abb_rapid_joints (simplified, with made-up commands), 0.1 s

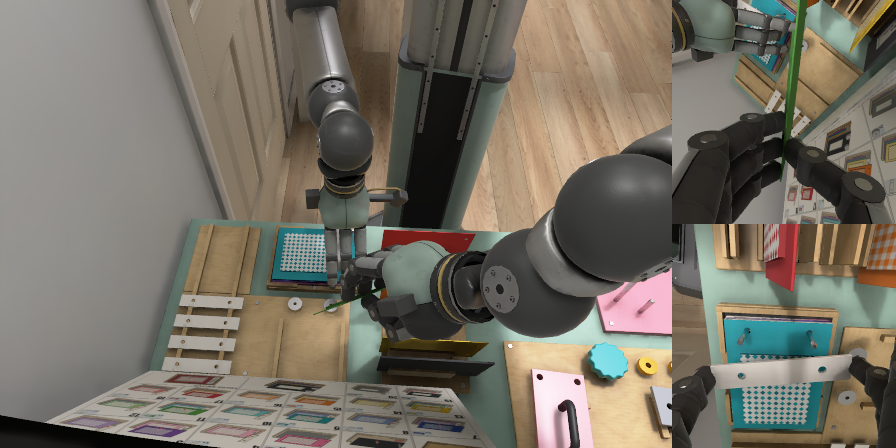R joints -15 7 -23 113 -3 -96 7, 347 -122 78, 2 -1 -100, 94 33 2, 104, tips 0 -63 146, 23 89 140, 0 58 147, -23 78 145. L joints 83 20 -96 76 -60 25 10, 540 -38 284, -24 -54 -81, 69 49 -53, 0, tips 0 8 144, 23 -6 146, 0 -6 146, -23 -6 146. Torso joints 913. Base. Camera 793 0 783, -55 -17 -82, -26 96 -2
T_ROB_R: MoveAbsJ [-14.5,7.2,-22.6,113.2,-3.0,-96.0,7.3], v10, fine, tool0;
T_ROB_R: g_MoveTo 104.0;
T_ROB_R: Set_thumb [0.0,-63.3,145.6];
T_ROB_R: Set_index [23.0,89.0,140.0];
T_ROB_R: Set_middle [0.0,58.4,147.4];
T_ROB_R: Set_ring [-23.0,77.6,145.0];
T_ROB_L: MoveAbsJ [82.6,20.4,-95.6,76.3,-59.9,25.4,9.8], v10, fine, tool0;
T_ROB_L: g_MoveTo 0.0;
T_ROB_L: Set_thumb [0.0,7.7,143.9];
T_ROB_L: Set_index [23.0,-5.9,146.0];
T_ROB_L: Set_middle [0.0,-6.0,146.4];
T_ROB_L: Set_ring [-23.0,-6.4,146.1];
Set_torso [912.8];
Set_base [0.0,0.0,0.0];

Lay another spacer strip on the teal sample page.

T_ROB_R: MoveAbsJ [-14.4,7.8,-26.1,112.6,0.0,-95.0,14.7], v150, fine, tool0;
T_ROB_R: g_MoveTo 89.2;
T_ROB_R: Set_thumb [0.0,-44.4,147.5];
T_ROB_R: Set_index [23.0,88.8,140.3];
T_ROB_R: Set_middle [0.0,31.4,147.5];
T_ROB_R: Set_ring [-23.0,77.2,145.2];
T_ROB_L: MoveAbsJ [82.1,20.4,-94.9,75.1,-59.2,25.7,10.3], v80, fine, tool0;
T_ROB_L: Set_thumb [0.0,-6.5,136.5];
T_ROB_L: Set_index [23.0,1.7,142.4];
T_ROB_L: Set_middle [0.0,2.7,142.7];
T_ROB_L: Set_ring [-23.0,1.4,142.9];
Set_base [-0.1,-0.1,0.0];
